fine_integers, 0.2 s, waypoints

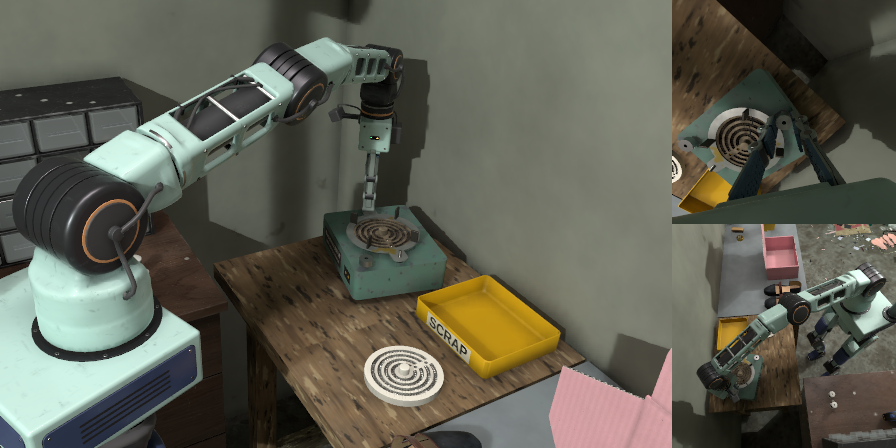R 722 107 117, -1 1 -100, 82 58 0, 25. Base. Camera -310 -622 792, 68 53 -51, 64 -77 5
72155,10659,11679,-14378,-27823,-19,2534,0,0,0

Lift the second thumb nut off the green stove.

72150,10667,11676,-7160,-30569,-48,1973,-15,-6,0
